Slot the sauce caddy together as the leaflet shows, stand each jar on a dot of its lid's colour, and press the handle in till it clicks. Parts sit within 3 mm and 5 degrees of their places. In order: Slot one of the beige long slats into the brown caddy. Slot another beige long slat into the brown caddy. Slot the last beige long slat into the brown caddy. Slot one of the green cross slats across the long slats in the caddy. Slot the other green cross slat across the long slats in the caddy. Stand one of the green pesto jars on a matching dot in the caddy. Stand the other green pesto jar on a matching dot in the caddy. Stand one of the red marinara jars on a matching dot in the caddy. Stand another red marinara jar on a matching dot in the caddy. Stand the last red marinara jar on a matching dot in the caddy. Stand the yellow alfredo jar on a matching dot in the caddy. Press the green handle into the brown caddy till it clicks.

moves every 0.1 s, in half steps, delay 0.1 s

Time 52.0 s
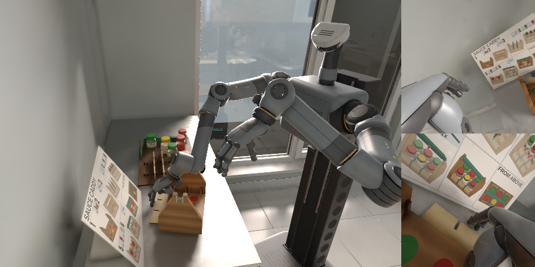C526 R465691473517598503402517512096t517487622i529607623m506607624r487540567e520589536 L526597410500600500590500544096t517513622i529394623m506393625r482393621e618597387

hold
hold
R502506501501500498500
hold
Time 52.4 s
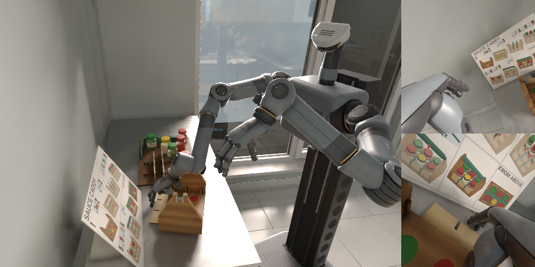C526 R465691473516599503402516512096t517487622i529607623m506606624r487540567e520589535 L526597410500600500590500544096t517513622i529394623m506393625r482393621e618596387

hold
R504504501m500501501
R508502501
R511502500
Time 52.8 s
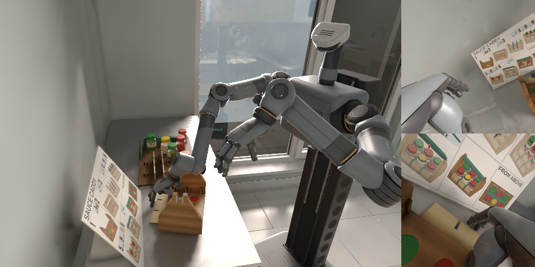C526 R465691473516599503402516512096t517487622i529607623m506608624r487540567e520589535 L526597410500600500590500544096t517513622i529394623m506393625r482393621e618597387

R511504500
R511504500
R508502501
R506502500i500498501m500496501
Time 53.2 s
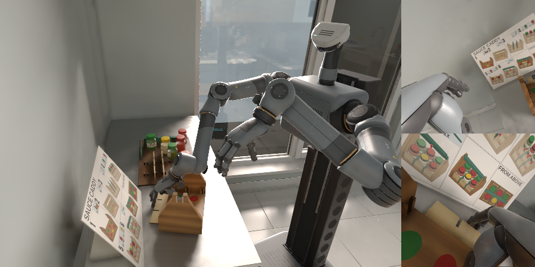C526 R467691473516599503402516512096t517487622i529608623m506610624r487540567e520589536 L526597410500600500590500544096t517513622i529394623m506393625r482393621e618597387

R504500500
R504498500m500495500
Ri500497501m500495500
R504496500i500497501m500495500
R506496500i500497501m500495501
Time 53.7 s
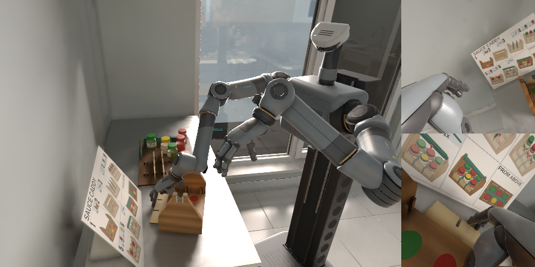C526 R467691473517599503402516512096t517487622i529607623m506608624r487540567e520588536 L526597410500600500590500544096t517513622i529394623m506393625r482393621e618597387

R504494501
R502494501i500498501
R500492500i500501500
R502492501m500498501e499490497
